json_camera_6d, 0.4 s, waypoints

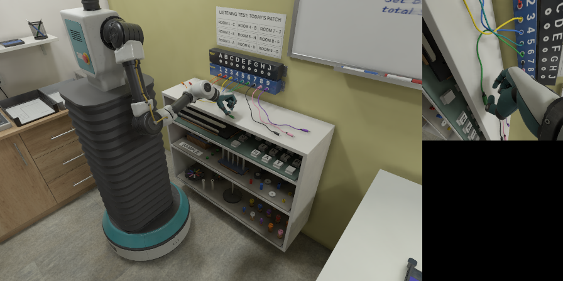R 106 -144 1340, 57 76 29, 43 -59 69, 8, tips 17 30 107, 18 64 108, 7 43 74, -10 40 66, -21 39 60. Base. Camera 1549, -3 -81 -58
{"arm": {"position": [0.106, -0.144, 1.340], "rotation": [-0.699, 0.271, 0.662, 0.426, -0.585, 0.690], "gripper": 0.008, "thumb": [0.017, 0.030, 0.107], "index": [0.018, 0.064, 0.108], "middle": [0.007, 0.043, 0.074], "ring": [-0.010, 0.040, 0.066], "little": [-0.021, 0.039, 0.060]}, "base": [0.000, 0.000, 0.000]}

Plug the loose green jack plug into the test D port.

{"arm": {"position": [0.111, -0.128, 1.334], "rotation": [-0.497, 0.120, 0.859, 0.741, -0.457, 0.492], "gripper": 0.009, "thumb": [0.017, 0.029, 0.107], "index": [0.017, 0.064, 0.108], "middle": [0.007, 0.043, 0.074], "ring": [-0.010, 0.040, 0.066], "little": [-0.021, 0.039, 0.060]}, "base": [0.000, 0.000, 0.000]}
